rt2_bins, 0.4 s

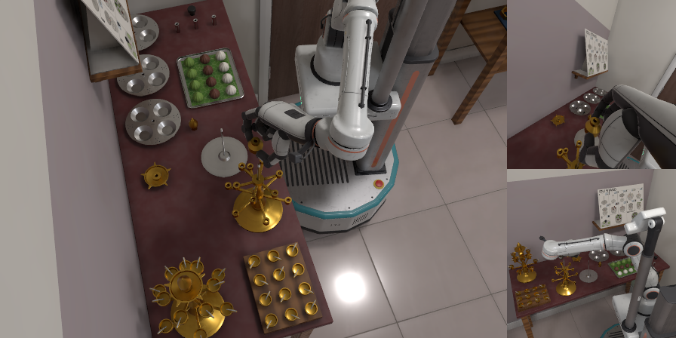R 373 460 320, 45 2 -89, 45 -87 21, 17, tips 24 39 154, 24 91 156, 9 64 89, -15 61 79, -31 59 72. Base. Camera 413 1077 1358, -3 -47 -88, -100 7 0

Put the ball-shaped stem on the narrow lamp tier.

0 121 147 125 127 128 132 252 128 128 128 128 128 128 128 128 128 128 128 128 128 128 128 128 128 128
